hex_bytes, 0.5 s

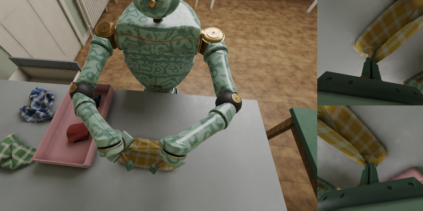R -151 654 171, 2 99 17, -64 14 -75, 2. L 43 653 150, 1 99 17, -47 -15 87, 2. Base. Camera 764, -1 86 51, 100 1 0

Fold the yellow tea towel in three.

8EF9399BE85D7B6674FDE8B86CF9D879F7B2961FFB800800800
